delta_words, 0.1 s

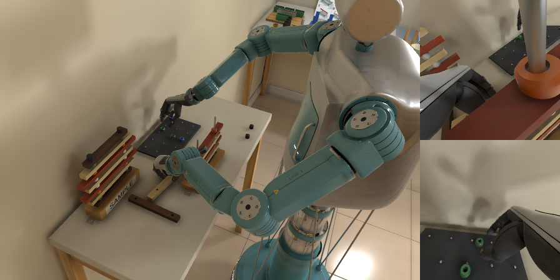R -116 845 1093, -34 87 -36, -73 0 69, 18, tips 15 24 124, 15 71 126, 6 43 74. L -81 867 818, 12 97 21, 85 0 -53, 17, tips 15 -30 124, 21 -61 125, 4 -62 125. Camera 892, 4 65 76, 100 -6 0

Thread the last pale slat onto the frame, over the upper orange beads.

R right 0 open 1t500500500i500500500m500500500 L right 2 up 35 away 1 close 15t501482494i499511496m500506498
